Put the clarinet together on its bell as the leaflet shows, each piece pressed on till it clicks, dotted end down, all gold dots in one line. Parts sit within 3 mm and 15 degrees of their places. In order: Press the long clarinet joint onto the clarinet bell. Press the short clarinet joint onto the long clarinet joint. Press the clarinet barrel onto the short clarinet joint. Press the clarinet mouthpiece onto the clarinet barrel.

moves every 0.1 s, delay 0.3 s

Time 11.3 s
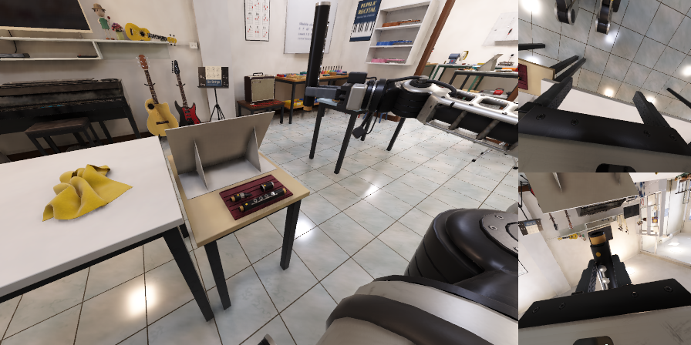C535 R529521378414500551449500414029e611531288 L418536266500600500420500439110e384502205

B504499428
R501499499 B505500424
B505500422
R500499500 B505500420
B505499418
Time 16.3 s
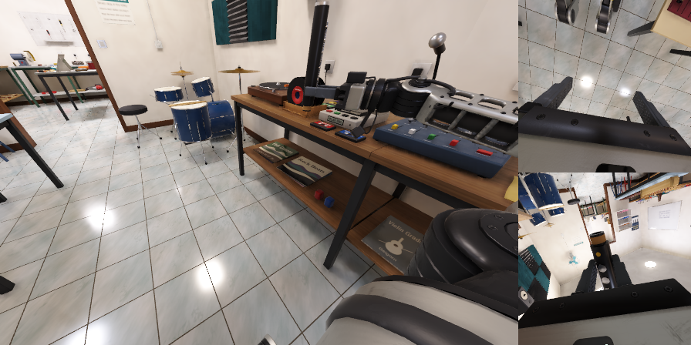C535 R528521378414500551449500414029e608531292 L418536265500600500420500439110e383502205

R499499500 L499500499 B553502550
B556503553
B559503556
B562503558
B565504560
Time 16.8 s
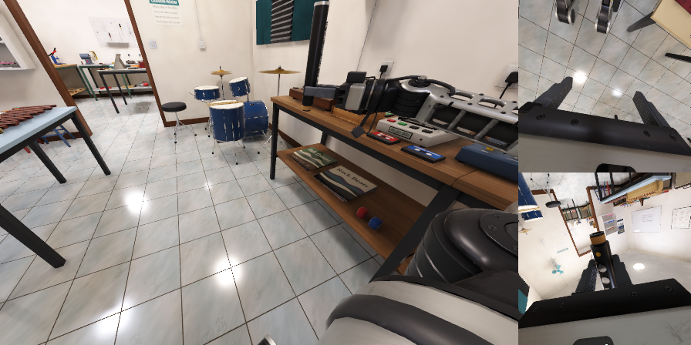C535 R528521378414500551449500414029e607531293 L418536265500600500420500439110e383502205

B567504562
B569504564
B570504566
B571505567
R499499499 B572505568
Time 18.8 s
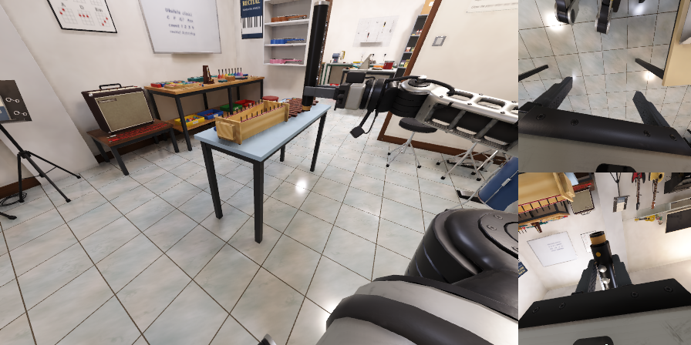C535 R528521378414500551449500414029e611531288 L418536265500600500420500439110e384502205

B545502543
L500500500 B542502539
R501499499 B537501535
B533501531
B529500527
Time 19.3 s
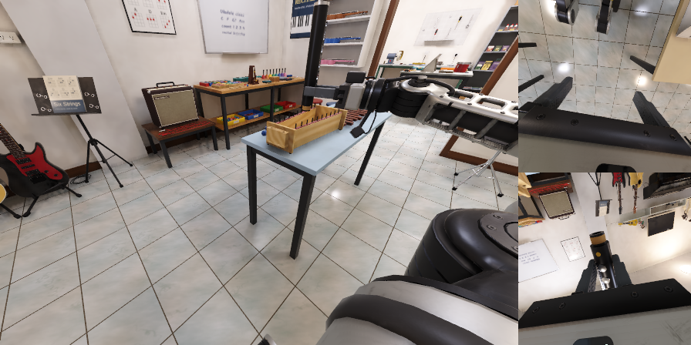C535 R528521378414500551449500414029e611531288 L418536265500600500420500439110e384502205

R501499500 B524500522
B519500518
R502499499 L501500500 B514500514
B510500509
B505500504
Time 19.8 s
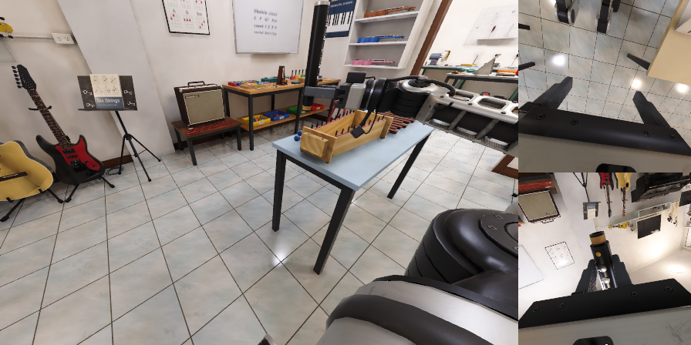C535 R528521378414500551449500414029e611531288 L418536265500600500420500439110e384502205

B502500503
B500500506
B501500511
B502500517
B503500523
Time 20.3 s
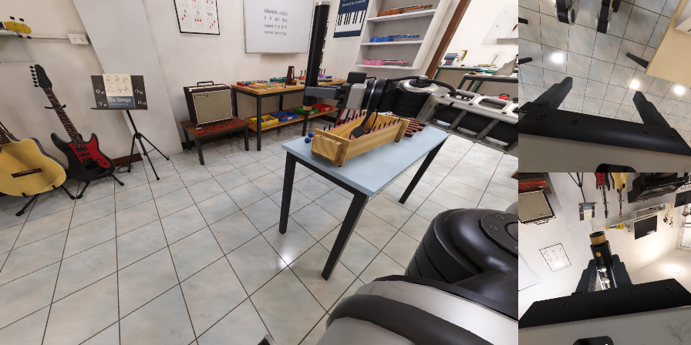C535 R528521378414500551449500414029e611531288 L418536266500600500420500439110e384502205

R499499500 B503500529
L499500499 B504500534
R499499500 B505500539
R499500500 B505501544
B505501549
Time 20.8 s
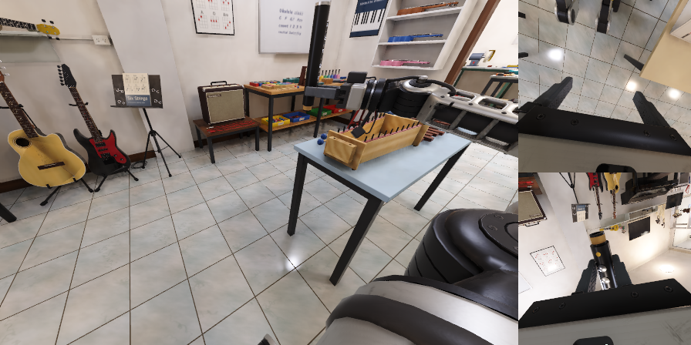C535 R528521378414500551449500414029e610531290 L418536266500600500420500439110e384502204

R499499499 B506500553
B506500557
B507500562
B507501566
B508501569
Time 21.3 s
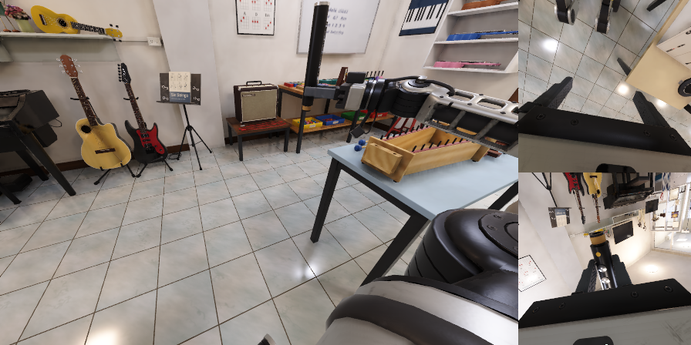C535 R528521378414500551449500414029e609531291 L418536265500600500420500439110e385502203

L500500499 B508500572
B508500575
R500499500 B508501577
B508501579
B509501581
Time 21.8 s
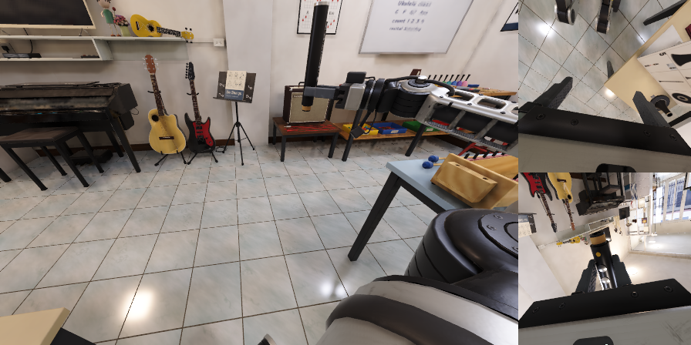C535 R528521378414500551449500414029e608531292 L418536265500600500420500439110e385502202

B509500583
B509500584
B509501584
B509501584
B509501584
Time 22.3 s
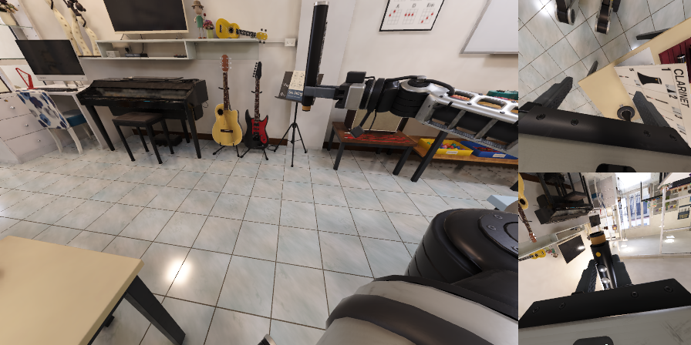C535 R528521378414500551449500414029e611531288 L418536265500600500420500439110e384502205

B509501583
B509501582
B509500581
B509500579
B508500577
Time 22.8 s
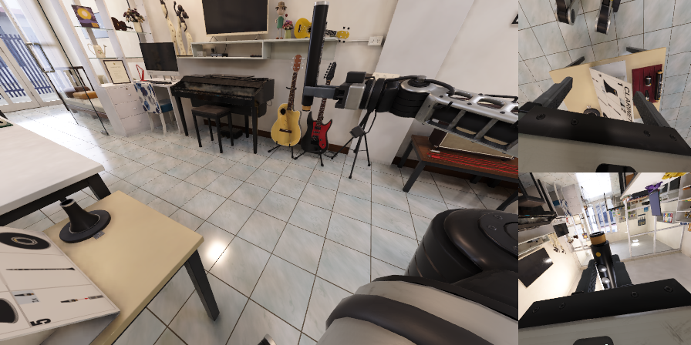C535 R528521378414500551449500414029e611531288 L418536265500600500420500439110e384502205

B508501574
B508501571
B508501568
B507500565
B506500561
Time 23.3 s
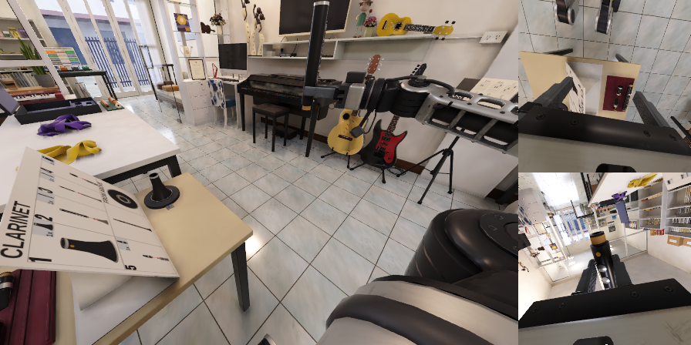C535 R528521378414500551449500414029e609531292 L418536265500600500420500439110e384502202

B506500557
B506500552
B505500547
B505501543
R501499499 B504501538
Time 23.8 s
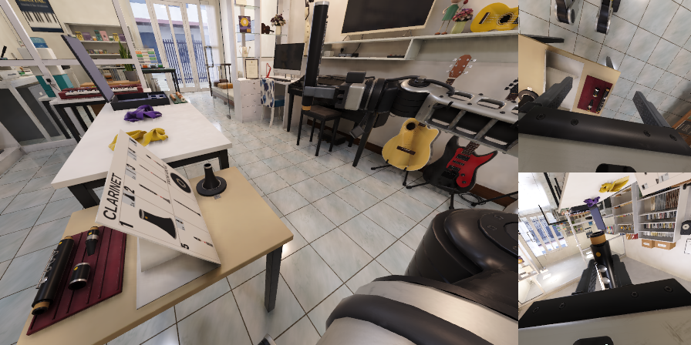C535 R528521378414500551449500414029e609531291 L418536265500600500420500439110e384502203

L500500501 B504500532
B503500527
R501500500 B502500522
B501500516
R502499500 B501500510
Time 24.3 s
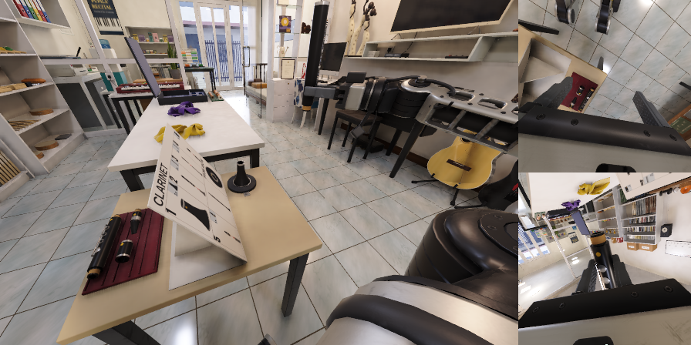C535 R528521378414500551449500414029e611531288 L418536265500600500420500439110e384502205

hold
hold
hold
hold
hold
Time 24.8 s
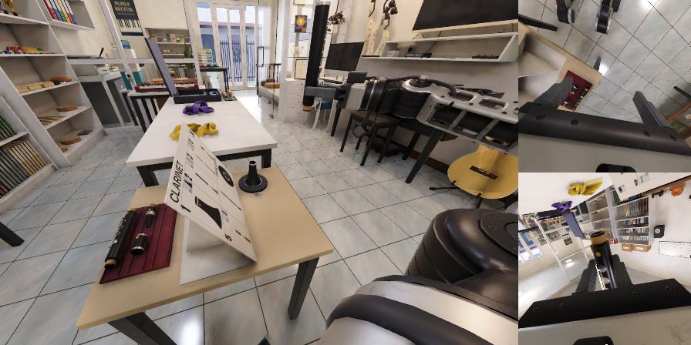C535 R528521378414500551449500414029e611531288 L418536265500600500420500439110e384502205

B501500503
B506500513
B510500524
R498500501 B511500527
B507500517
R501499499
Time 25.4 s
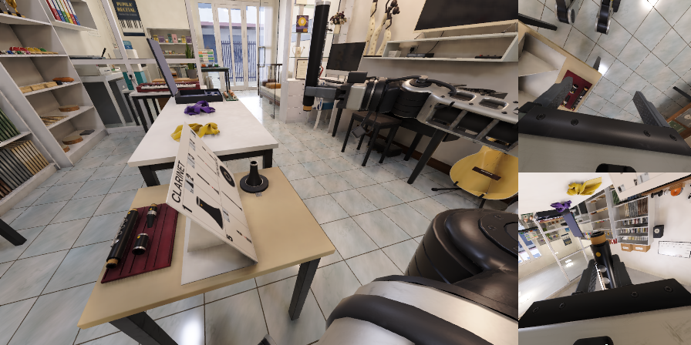C535 R528521378414500551449500414029e609531290 L418536265500600500420500439110e384502205

R502499499 B500500500
B501500502
B502500505
B503500507
B503500508
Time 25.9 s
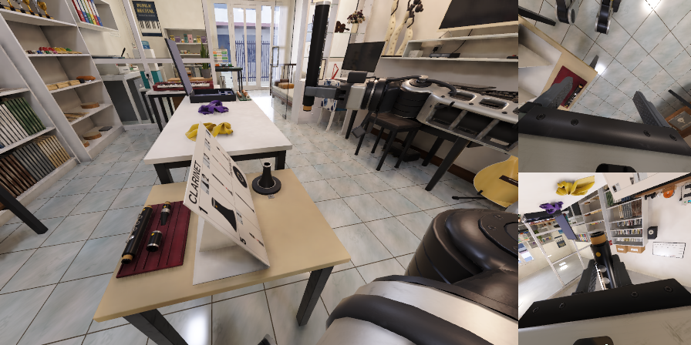C535 R528521378414500551449500414029e611531288 L418536265500600500420500439110e384502205

B504500509
B504500510
B505500511
B506500513
B506500514
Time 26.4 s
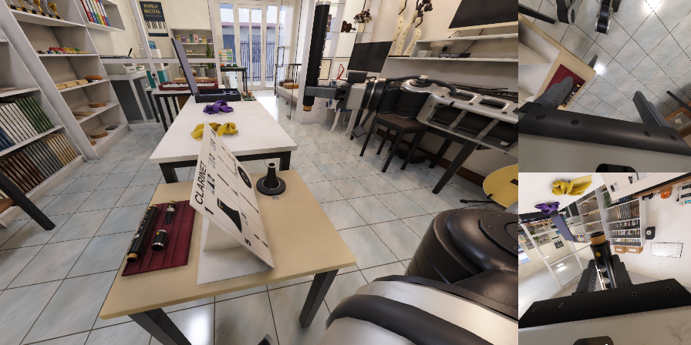C535 R528521378414500551449500414029e610531289 L418536265500600500420500439110e384502205

B506500514
B506501515
B507501516
B507500517
B507500517
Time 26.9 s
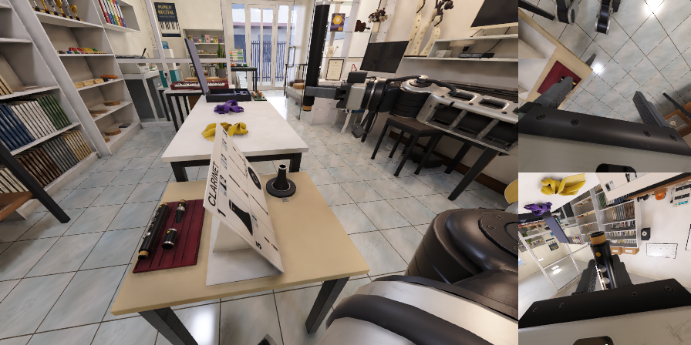C535 R528521378414500551449500414029e611531288 L418536265500600500420500439110e384502205

B507500517
B507500517
B507500517
B507500517
B507500517
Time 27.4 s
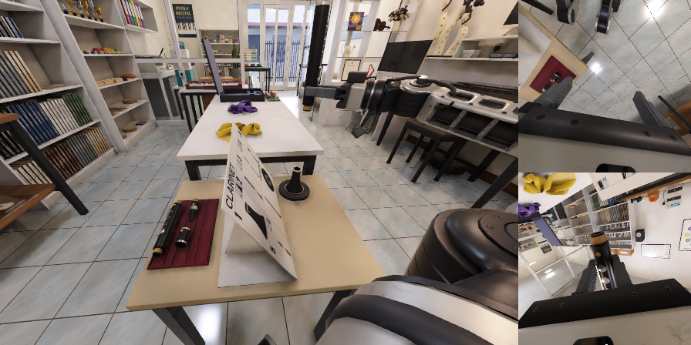C535 R528521378414500551449500414029e611531288 L418536265500600500420500439110e384502205

B507500517
B507500516
B507500515
B506500515
B506500514
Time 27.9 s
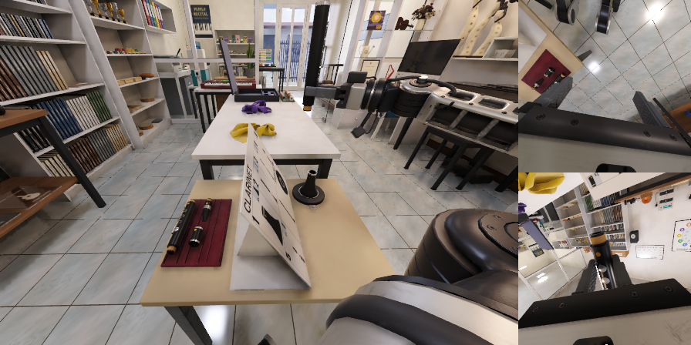C535 R528521378414500551449500414029e610531289 L418536265500600500420500439110e384502205

B505500513
B505500512
B505500511
B504500509
B503500507
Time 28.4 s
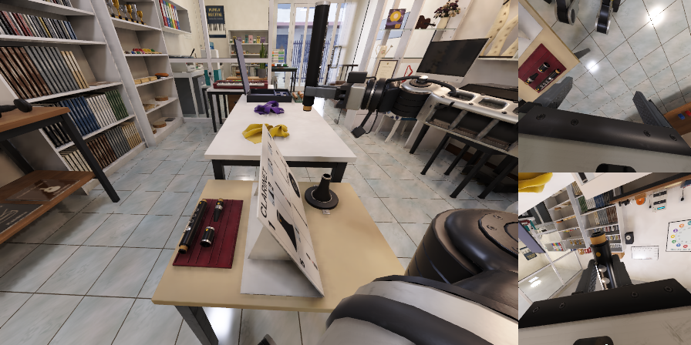C535 R528521378414500551449500414029e610531289 L418536265500600500420500439110e384502205

B502500506
B502500505
B502500504
hold
hold
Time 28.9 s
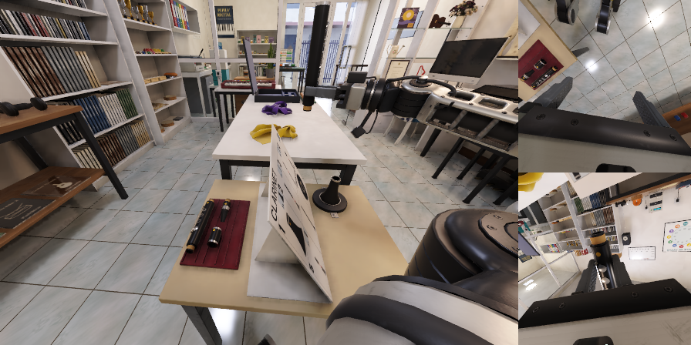C535 R528521378414500551449500414029e611531288 L418536265500600500420500439110e384502205

hold
hold
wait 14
R505504504499499499500
R510510510498497497500
R514517518497494495500
